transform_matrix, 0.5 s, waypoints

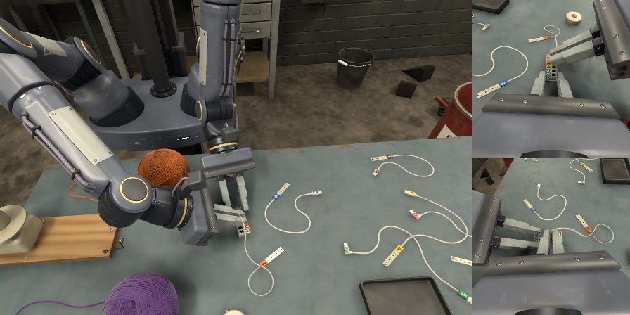R 517 189 897, -11 78 -61, 99 14 0, 5. L 477 192 877, 79 10 -60, 13 -99 0, 24. Camera 811 174 1395, -68 5 -73, 11 99 -4
right matrix: -0.082 0.991 -0.110 0.517 0.604 0.137 0.785 0.189 0.793 -0.002 -0.610 0.897; gripper: 0.005
left matrix: 0.595 0.130 0.793 0.477 0.077 -0.992 0.105 0.192 0.800 -0.001 -0.600 0.877; gripper: 0.024

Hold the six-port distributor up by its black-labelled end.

right matrix: -0.082 0.991 -0.110 0.517 0.606 0.137 0.784 0.189 0.791 -0.002 -0.611 0.890; gripper: 0.000
left matrix: 0.591 0.131 0.796 0.477 0.079 -0.991 0.105 0.192 0.803 0.000 -0.597 0.877; gripper: 0.000
